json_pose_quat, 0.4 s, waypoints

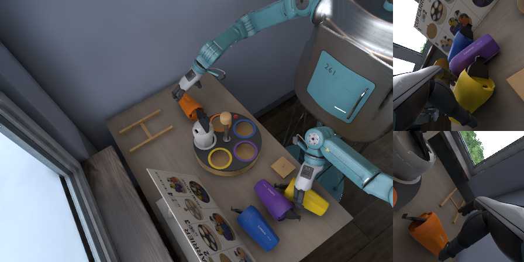R 470 -417 152, -1 -30 -95, 100 -3 0, 96, tips 15 -10 124, 21 102 125, 4 104 125. L 356 168 63, -11 28 -95, -93 -35 0, 92, tips 15 7 124, 22 -100 125, 4 -100 125. Base. Camera 768 298 1015, -21 -51 -83, -83 54 -12
{"right": {"position": [0.470, -0.417, 0.152], "rotation": [0.104, 0.709, 0.688, -0.109], "gripper": 0.096, "thumb": [0.015, -0.010, 0.124], "index": [0.021, 0.102, 0.125], "middle": [0.004, 0.104, 0.125]}, "left": {"position": [0.356, 0.168, 0.063], "rotation": [0.087, -0.814, 0.561, 0.125], "gripper": 0.092, "thumb": [0.015, 0.007, 0.124], "index": [0.022, -0.100, 0.125], "middle": [0.004, -0.100, 0.125]}, "base": [0.000, 0.000, 0.000]}

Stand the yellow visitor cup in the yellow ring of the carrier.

{"right": {"position": [0.471, -0.416, 0.152], "rotation": [0.106, 0.711, 0.687, -0.107], "thumb": [0.015, -0.011, 0.123], "index": [0.021, 0.104, 0.126]}, "left": {"position": [0.356, 0.169, 0.043], "rotation": [0.087, -0.813, 0.562, 0.123]}}
